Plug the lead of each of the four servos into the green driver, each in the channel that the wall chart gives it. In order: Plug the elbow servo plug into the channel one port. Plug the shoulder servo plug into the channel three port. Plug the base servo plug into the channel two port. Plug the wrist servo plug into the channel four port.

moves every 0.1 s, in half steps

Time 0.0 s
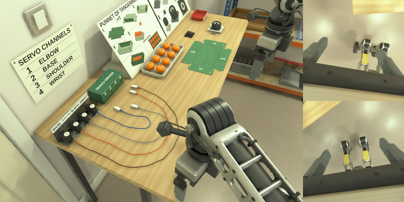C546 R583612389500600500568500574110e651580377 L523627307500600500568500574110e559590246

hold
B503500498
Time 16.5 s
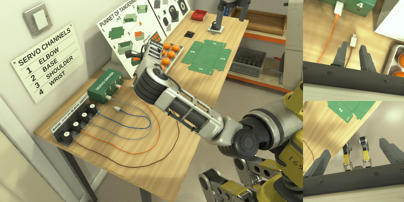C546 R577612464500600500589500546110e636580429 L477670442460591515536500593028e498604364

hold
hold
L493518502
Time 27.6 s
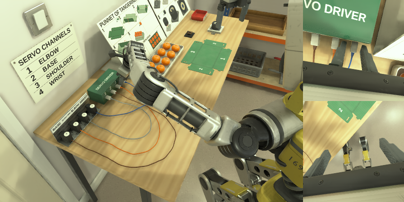C546 R577612464500600500589500546110e636580429 L460672447464591519545500589032e496610367

L509464497
L519440491
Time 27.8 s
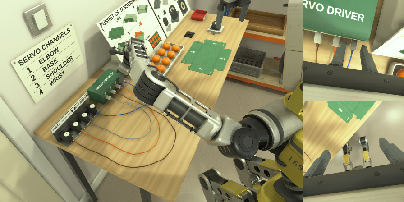C546 R577612464500600500589500546110e636580429 L462667446464591519545500589032e497609367

L529422486
L537416482
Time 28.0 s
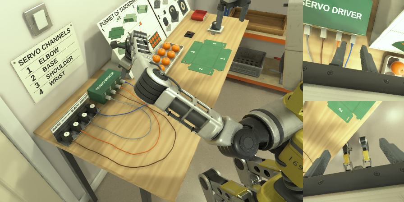C546 R577612464500600500589500546110e636580429 L465658445464591519545500589032e498605364

L539420480
L537434482
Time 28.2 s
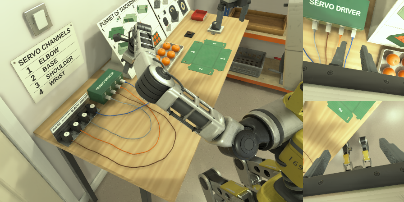C546 R577612464500600500589500546110e636580429 L469649442464591519545499589032e499601361

L529452486
L517472493e500494492
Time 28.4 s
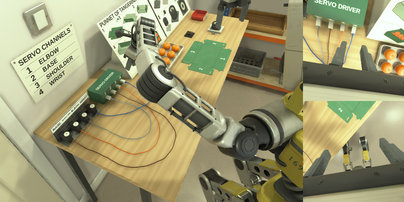C546 R577612464500600500589500546110e636580429 L472646441464591519545500589032e501598359

L507488498e497502497
Le498502499
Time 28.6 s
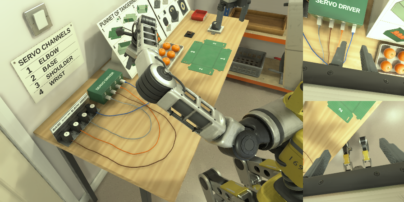C546 R577612464500600500589500546110e636580429 L473644441464591519545500589032e500598359

hold
hold
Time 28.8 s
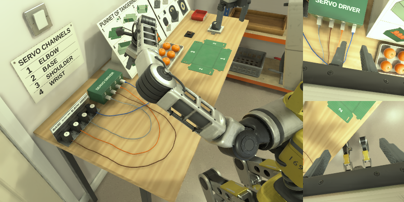C546 R577612464500600500589500546110e636580429 L473644441464591519545500589032e500598359

hold
hold
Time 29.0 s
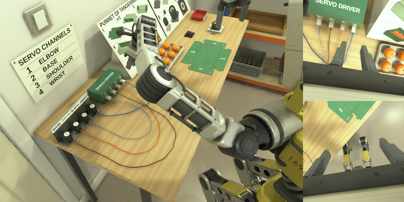C546 R577612464500600500589500546110e636580429 L473644441464591519545500589032e500598359

hold
hold
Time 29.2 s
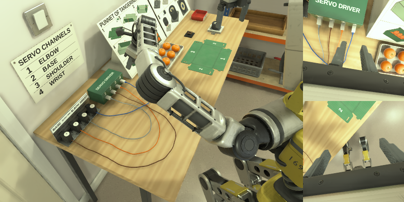C546 R577612464500600500589500546110e636580429 L473644441464591519545500589032e500598359

done
